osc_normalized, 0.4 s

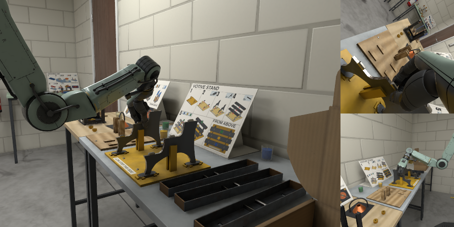R 565 267 109, 33 12 -94, -28 96 2, 1, tips 20 46 148, 30 67 150, 8 65 149, -14 52 67. Base. Camera 292 -689 329, 37 91 -18, 93 -38 1

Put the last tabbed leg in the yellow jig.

[0.002, -0.003, 0.003, 0.000, 0.000, 0.000, 0.95, 0.014, -0.204, 0.094, 0.015, 0.116, 0.047, 0.008, 0.099, 0.049, 0.000, 0.000, 0.000, 0.000, 0.000, 0.000]
